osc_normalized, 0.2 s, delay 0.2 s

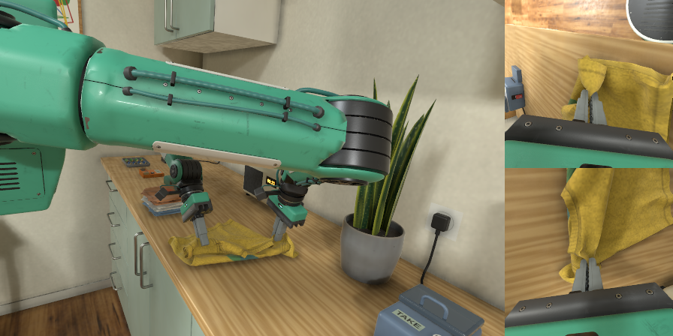R 639 -62 52, 0 26 -97, 0 97 26, 2. L 450 14 38, 0 -65 -76, 0 76 -65, 4. Camera 135 -647 436, 55 80 -25, 83 -55 8

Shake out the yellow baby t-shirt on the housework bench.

[0.000, 0.000, 0.000, 0.000, 0.000, 0.000, 1.00, -0.001, -0.002, -0.004, 0.000, 0.000, 0.000, 0.97]
